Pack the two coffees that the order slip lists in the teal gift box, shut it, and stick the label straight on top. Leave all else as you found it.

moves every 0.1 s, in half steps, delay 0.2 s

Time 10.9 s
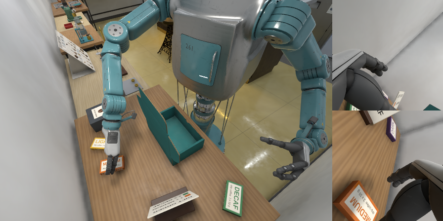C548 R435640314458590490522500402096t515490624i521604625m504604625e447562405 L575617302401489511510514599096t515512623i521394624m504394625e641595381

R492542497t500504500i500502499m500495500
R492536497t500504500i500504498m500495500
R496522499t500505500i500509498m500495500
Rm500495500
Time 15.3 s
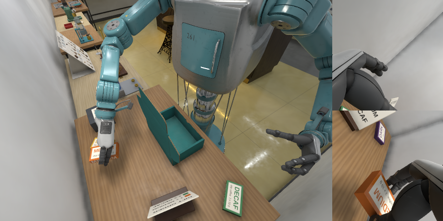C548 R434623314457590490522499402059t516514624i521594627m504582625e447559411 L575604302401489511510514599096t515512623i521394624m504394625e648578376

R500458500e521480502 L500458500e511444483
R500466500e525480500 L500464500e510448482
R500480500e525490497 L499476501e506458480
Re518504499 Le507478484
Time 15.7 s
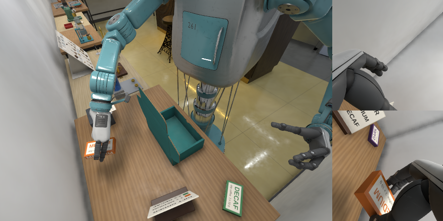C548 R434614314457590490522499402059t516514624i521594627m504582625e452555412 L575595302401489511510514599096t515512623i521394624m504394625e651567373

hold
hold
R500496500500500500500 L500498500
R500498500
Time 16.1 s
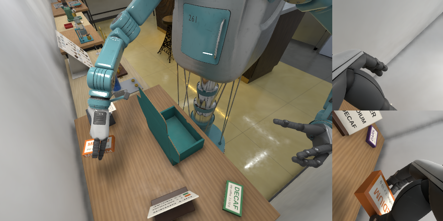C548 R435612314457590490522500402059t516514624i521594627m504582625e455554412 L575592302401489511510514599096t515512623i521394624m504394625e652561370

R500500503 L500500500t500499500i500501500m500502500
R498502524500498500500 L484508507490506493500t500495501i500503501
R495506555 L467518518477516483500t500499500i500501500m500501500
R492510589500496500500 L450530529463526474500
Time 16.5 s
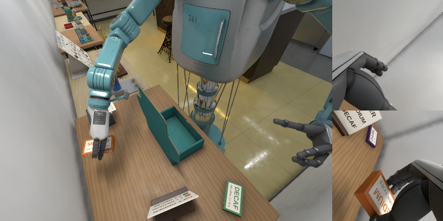C548 R435611314457590490522499402059t516514624i521594627m504582625e455554412 L575592302401489511510514599096t515512623i521395624m504394625e652561370

R491516619501494499500 L438540536454532467500t500502500
R491516633501492499500 L436548538448534464500
R491516639500492500500 L440552534445534462500
R491516639500492500500 L449554525444532463500
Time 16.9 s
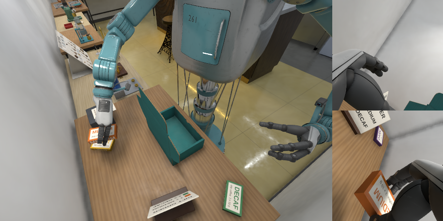C548 R433613331457590489525500403059t516514624i521594627m504582625e445559431 L565599308404510527529533590096t515510623i521396624m504395625e650562363

R491518639501492499500 L457556517444532463500
R502516633501492499500 L466558508442532464500
R518514623501492499500 L472560500441530466500
R540510612501492499500 L477558489441530466500
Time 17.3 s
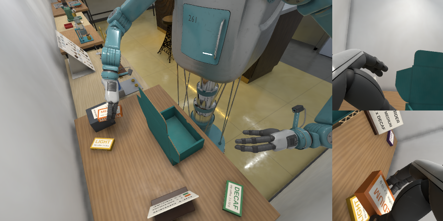C548 R431617360458590486531500405059t516514624i521594627m504582625e438560460 L554612315420548537560552561096t515511623i521396624m504395625e646563352

R562508599501492499500 L483554480441528466500
R586504584501492499500 L489550469441528466500e479488453
R603502567500492500500 L492546460439528467500
R607504540500492500500 L493540448438526466500
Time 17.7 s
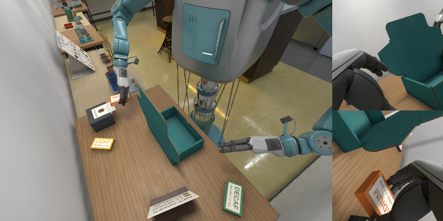C548 R439619384459590484536500407059t516514624i521594627m504582625e439556482 L550626312443579524582553521096t515511624i521396624m504395625e641561341

R606508510500492500500t498508500 L496536439438526466500
R599512475501494499500e520556461 L499526431439526467500
R592514445501494499500 L503520426441524469500
R587518417501492499500 L505514434451518473500
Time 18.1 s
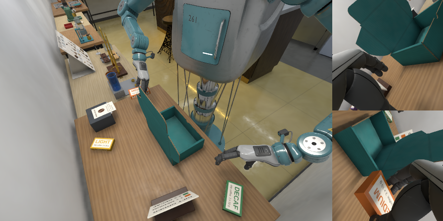C548 R461620393460590481542500409059t516514624i521594627m504582625e444560489 L550635301467594493594532484096t515511624i521396624m504395625e636558330

R584522400501492499500 L503508449462514479500
R580520393500492500500 L503504472477508489500
R580520396500492500500 L501502490
R566516413500492500500
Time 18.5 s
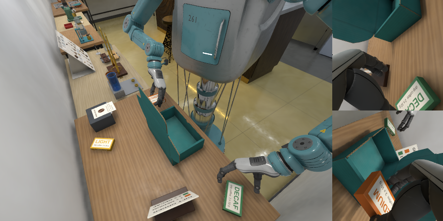C548 R480624378461590481546501411059t515514625i521594627m504582626e451575471 L551638286482591462593503464096t515511624i521396624m504395625e631553322

R548512435
R526506466
R509500489497498500500
hold
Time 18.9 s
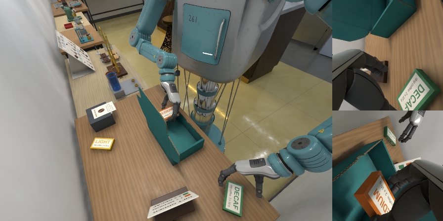C548 R494628359462590479550501413059t515514625i521594627m504582626e460583451 L551639285483590459593500462096t515511624i521396624m504395625e630553322

R500500500
hold
R500510500 L499508499t500493501i500508501m500504500
R497532500 L497530494t500492501m500505500
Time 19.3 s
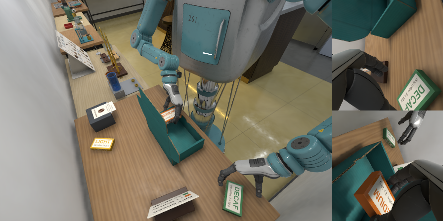C548 R495628358462590478551500414059t515514625i521594627m504582626e461583449 L551639285483590459593500463096t515511624i521396624m504395625e630553322

R493556499e506506503 L496548490i500507501m500505500
R492570497 L496552490t500495500i500505500m500505500
R492574497t500508499 L496548490t500496500i500505500m500505500
R494570497 L496542493t500496500m500505500
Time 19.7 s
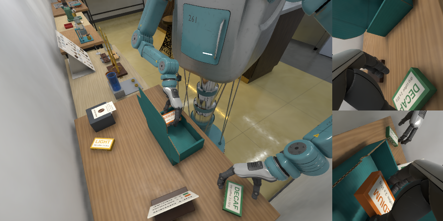C548 R494634357462590478551500414059t515514625i521594627m504582626e462584450 L550644284483590460593501462087t516503625i521403625m504400625e628558323

R494558497 L497532494t500496500i500505500m500505500
R496542499 L499516496t500496500i500505500m500505500
R497526500 Lt500496500i500505500m500505500
R499512499 L500500500t500496500i500505500m500505500
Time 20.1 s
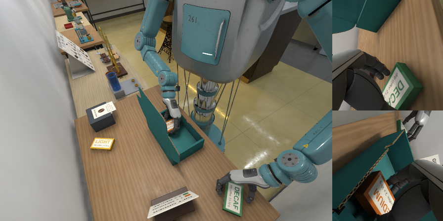C548 R493649357462590478551500414059t515514624i521594627m504582626e466587450 L550653282483590460593501462077t516499625i521409625m504405625e623566326

Lt500496500i500505500m500505500
Lt500496500i500505500m500505500
Lt500496500i500505500m500505500
Lt500496500i500505500m500505500
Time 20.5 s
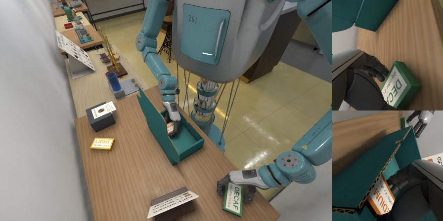C548 R492652356462590478551500414059t515514624i521594627m504582626e467587449 L550654282483590459593500462066t516494625i521415625m504411625e623567326

Lt500496500i500505500m500505500
Lt500496500i500501500m500505500
Lt500501500m500505500
Li500499500m500505500
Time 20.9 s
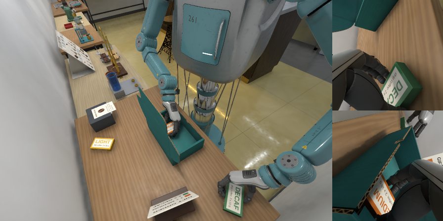C548 R492652356462590478551500414059t515514624i521594627m504582626e467587449 L550654282483590459593500463057t516491625i521420625m504417625e623567326

Lt500498500i500502500m499500500
Lt500492500i500505500m500500499
Lt500487499i500507499m500501499
hold
Lt500488499i500508499m500504500
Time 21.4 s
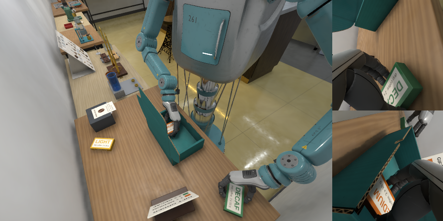C548 R492652356462590478551500414059t515514624i521594627m504582626e467587449 L550654282483590459593500463056t516491625i521421626m504420625e623567326

Rt500505500m500495499
Rt500501500m500499500
Rt500499500i500501500m500501500 L501490501m500504499
Rm500501500 L501466504
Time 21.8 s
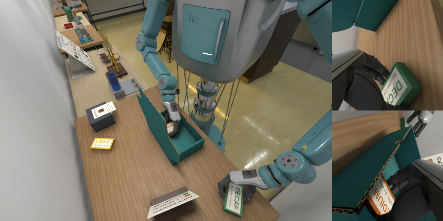C548 R492652356462590478551500414059t515514625i521594627m504582626e467587449 L550654282483590459593500463053t515489624i521421625m504420625e623567326

Ri500499500 L501440510
Ri500497500 L500424517500502500500
R501490501i500496500 L491418528500508500500
R503468503i500496500 L471422548500516500500e518444482
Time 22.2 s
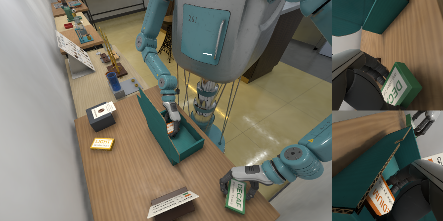C548 R492652356462590478551500414061t515512625i521594628m504584626e467587449 L550645283483590459593500462053t515489624i521421625m504420625e626561324

R504442504i500496500 L452430568500524500500
R507420504t500498500i500498499m500502500 L435442582501530499500
R507410507t500494500i500501499m500505500 L426456590501532499500
R500410514501494499500i500502498 L422474594501534501500
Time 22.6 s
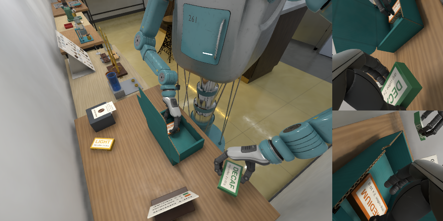C548 R493644357462590478551500414058t515513624i521589627m504583626e465586450 L543629295478590461587500450053t515489624i521421625m504420625e631549320

R483416528499484496500t500495500m500503500e439460518 L420490599501534501500
R459422552497470494500i500499499e408432549 L417504601500534500500
R439426572494456491500i500498500 L415512601500534500500
R427428580494450491500 L416514600501534501500
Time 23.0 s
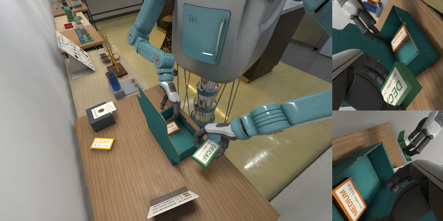C548 R492625361466590474558498418067t515507625i521590626m504588626e457581452 L526625315470590468572500431053t515489624i521421625m504420625e624555319

R429430576496452490500 L429512587501530501500
R439438566496458490500 L450508561500520500500
R446446556496464490500 L470506538500514500500
R446452545496468493500e488438554 L480504525500508500500
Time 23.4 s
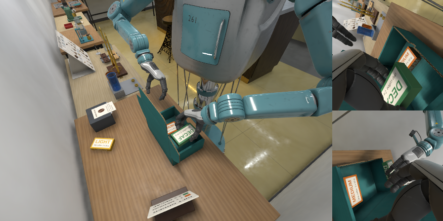C548 R478610377482591462582492443067t515506625i521588626m504588626e437557469 L509628335463590476555500416053t515489624i521421625m504420625e609569321

R443452531496468493500e500470540 L489502514500504500500
R449456505496470493500
R461470457497480494500
R476486425499490499500 Lt502489499i499508499
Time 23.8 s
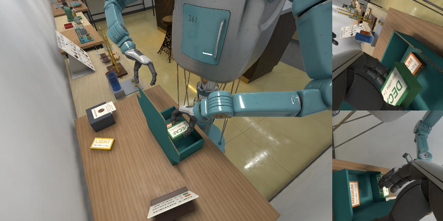C548 R468600385497590456592486464066t515506625i521588626m504588626e433543480 L506628339462590477550499414053t515489624i521421625m504420625e603573322

R486496426
R490498448
R496500476
hold
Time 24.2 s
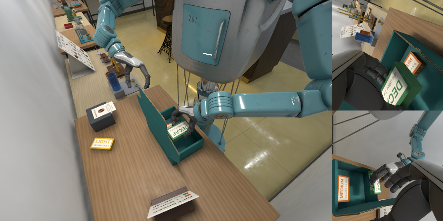C548 R463597372501590455594484471066t515506625i521588626m504588626e431545469 L506628339462590478550500414053t516489624i521421625m504421625e603573322

hold
R500500500 L499526499t499489499
L494554497
L493570496
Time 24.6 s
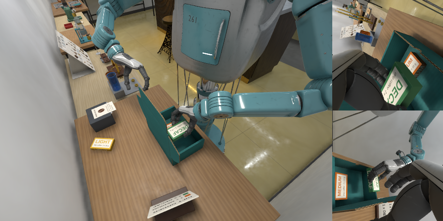C548 R463597370501589455594484471066t515506625i521588626m504588626e431545466 L505629339462590477550500414053t516489624i521421625m504421625e603573322

L493574496e477518514
L493572496
L493564496
L494548497
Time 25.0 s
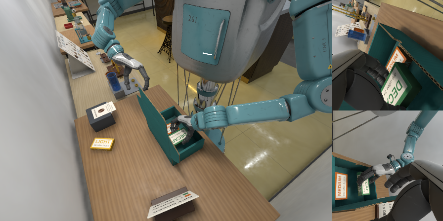C548 R463596370501589455594484471066t515506625i521588626m504588626e431545466 L504644338462590478550500414053t515489624i521421625m504421625e600577325

L499532499
L500516500
hold
hold
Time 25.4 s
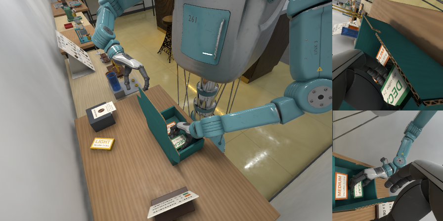C548 R463597370501589455594484471066t515506625i521588626m504588626e431545466 L503653338462590478550500414053t515489624i521421625m504421625e596580328

hold
Lt500495500i500504500m500502500
Lt500501500i500501500m500501500
Li500499500m500499500
Lt500501500i500498500m500498500
Lt500501500i500497500m500497500
Lt500502500i500497500m500497500
Lt500505500i500493500m500494500
Lt500503500
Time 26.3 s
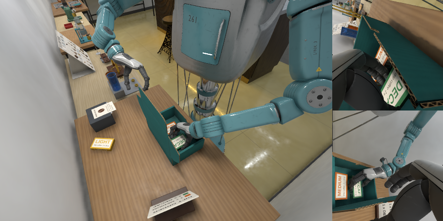C548 R463597370501589455594484471066t515506625i521588626m504588626e431545466 L503653338462590478550500414058t515491624i521419625m504419625e596580329

Lm500496500
hold
hold
hold
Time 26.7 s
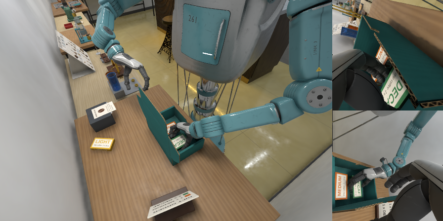C548 R463597370501589455594484471066t515506625i521588626m504588626e431545466 L503653338462590478550500414067t515495624i521412625m504413625e596580329

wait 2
L500486500
L504462501
L506436503
L510418504
L511410500500502500500
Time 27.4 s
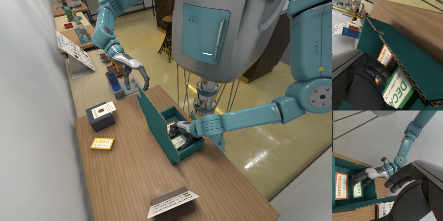C548 R463597370501589455594484471066t515506625i521588626m504588626e431545466 L503649338462590478551500414067t515495624i521412625m504413625e597579327

L513410493503506500500
L517416466506518500500
L527424431507534499500
L533426405510546499500
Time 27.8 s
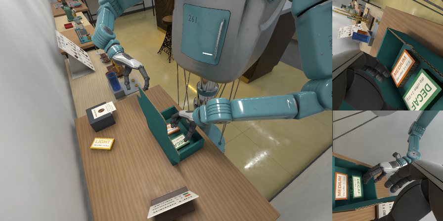C548 R463597370501589455594484471066t515506625i521588626m504588626e431545466 L506631338462590478549500413067t515495624i521412625m504413625e603573322

L534426398513550501500
L533424397513552501500
L532424396513552501500
L522430405511548503500
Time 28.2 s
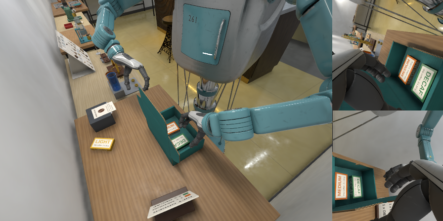C548 R463597370501589455594484471066t515506625i521588626m504588626e431545466 L512615321458591496522506403068t515495624i521412625m504413625e602562313

L505438422510542501500
L473454456507532499500
L436474495504518499500
L424490519500508500500
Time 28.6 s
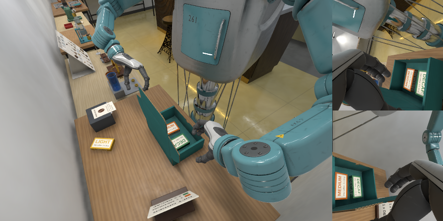C548 R463597370501589455594485471066t515506625i521588626m504588626e431545466 L517601303459590518488514402068t515495624i521412625m504413625e588554307

L433498524
L456500515500500500500
L480500508
hold
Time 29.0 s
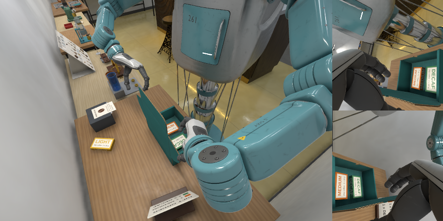C548 R463597370501589455594484471066t515506625i521588626m504588626e431545466 L504597305461589523479516403068t515495624i521412625m504413625e572552308

hold
hold
R506522489t500502500i500499500m500497500 L494522508t500497500i500503500m500503500
R513542479t500504500i500497500m500495500 L487542518t500495500i500505500m500505500
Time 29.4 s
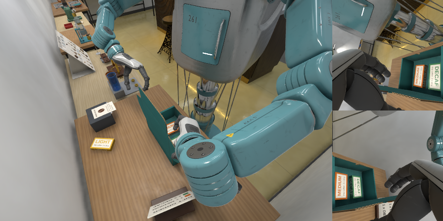C548 R463597370501589455594484471066t515506625i521588626m504588626e431545466 L501597306461589523479516403068t515495624i521412625m504413625e569552309

R516552473500502500500 L484552524500498500500t500495500
R514548475500508500500t500504500i500497500m500496500e509520475 L486548525500492500500t500495500i500504500m500504500
R511532483500520500500t500503500i500496500e501504490 L491532520500482500500m500501500
R509512492500530500500 L496512513500470500500t500499500m500501500
